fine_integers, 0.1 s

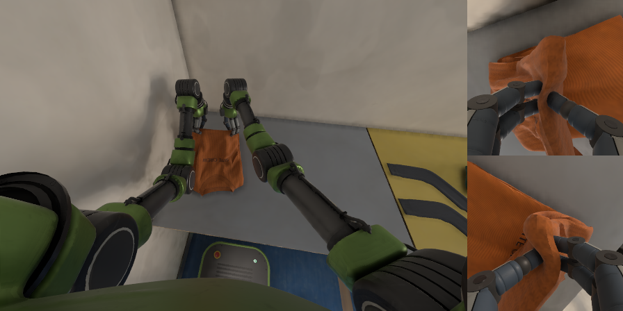R 660 99 190, -33 -15 -93, -66 -67 34, 3, tips 0 -8 141, 12 12 144, -12 12 145. L 644 262 197, -27 9 -96, 91 -31 -29, 2, tips 0 9 142, 12 -10 145, -12 -10 145. Base. Head 8 56. Camera 106 12 817, 55 8 -83, 14 -99 0
65963,9942,18980,26217,-11039,-3546,327,0,-818,14117,1151,1213,14427,-1152,1226,14525,64388,26189,19729,-23530,-16884,2495,207,0,937,14190,1151,-1008,14463,-1152,-952,14467,0,0,0,1405,9779

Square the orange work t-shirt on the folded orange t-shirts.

67681,10115,17254,26256,-11598,-3390,0,0,1309,12840,1152,-571,13594,-1152,-809,13551,66205,26527,18112,-23576,-16920,2409,0,0,-1284,12878,1152,880,13512,-1152,909,13535,6,0,0,1405,9779
